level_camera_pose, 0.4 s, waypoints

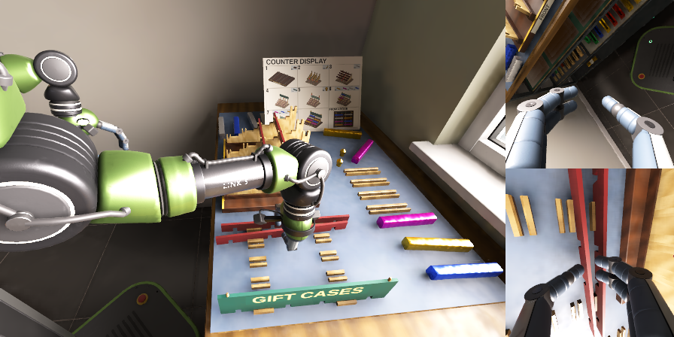R 81 478 346, -7 90 44, -13 -44 89, 15, tips 0 -17 145, 12 16 147, -12 15 146. L -394 388 542, 35 90 25, -56 42 -71, 36, tips 0 27 146, 12 -26 147, -12 -26 147. Base. Camera 523, 0 64 77, 100 -1 0
R520619337493590544487456589015t500500500i500500500m500500500 L402597385535590525444542429036t500500500i500500500m500500500 B500500500

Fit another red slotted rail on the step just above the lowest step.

R520622336494590543487456589014t500502500i500498500m500499500 L402597385535590525444542428036
